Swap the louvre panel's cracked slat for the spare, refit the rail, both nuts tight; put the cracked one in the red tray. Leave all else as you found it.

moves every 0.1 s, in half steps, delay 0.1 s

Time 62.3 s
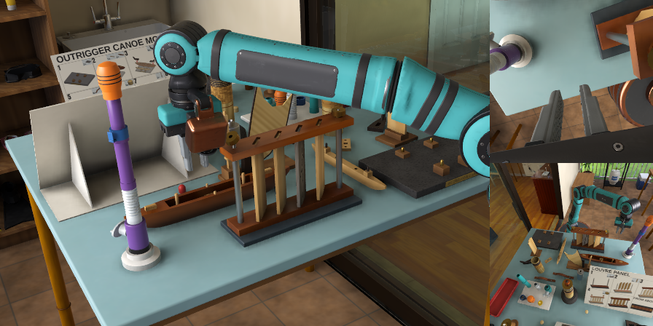C526 R464627519500600500592500539032

R541420533500578500500
R551446541500600500500
R559470550502612500500
R558484550502616500504
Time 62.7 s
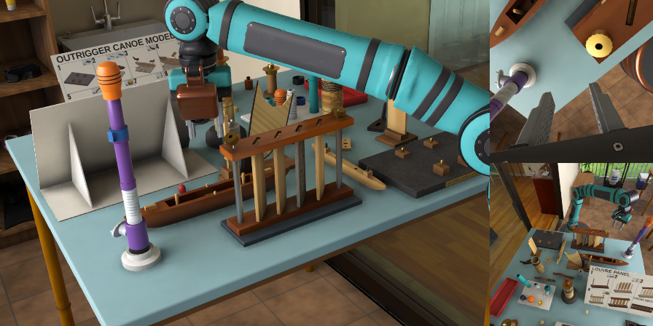C526 R472614526500600500598500482042

R553490543502604500500
R543494535500586500500
R529494523500556500500
R518496511500532500500
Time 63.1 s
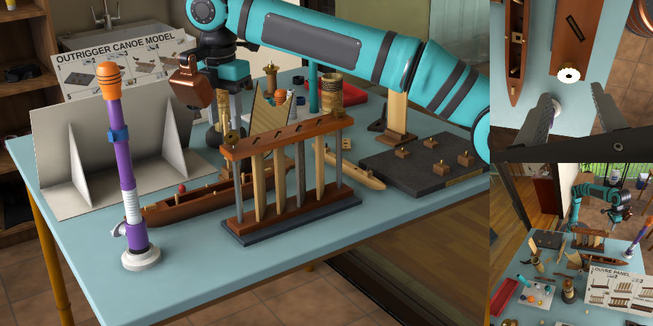C526 R480613533500600500575500433046

hold
R506498500
hold
hold
hold
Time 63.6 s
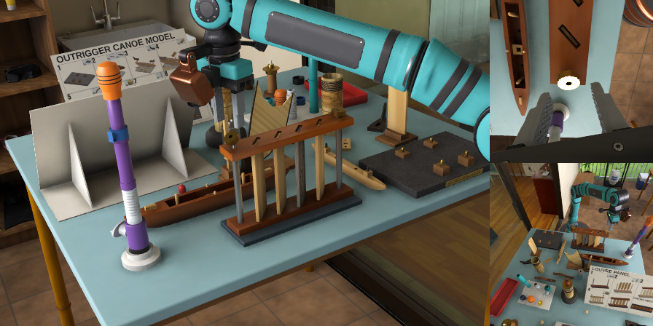C526 R481613534500600500571500429046

hold
hold
R504496499
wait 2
R503516500501506501500
R503536500501508501500
R501546499501508501500
R503542497500506500500
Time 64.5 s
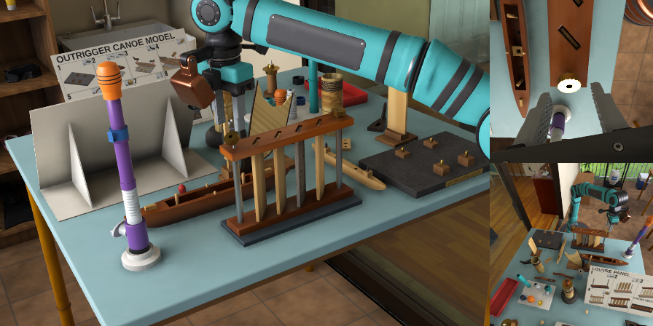C526 R481616534500600500569500428046

R501530499
R503518500
R503508500
hold
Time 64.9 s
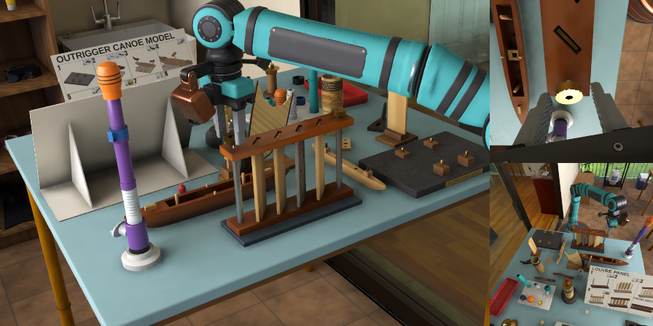C526 R481623534500600500567500426046

hold
R503496497500500500460
R503496497500500500460
R503498497500500500462
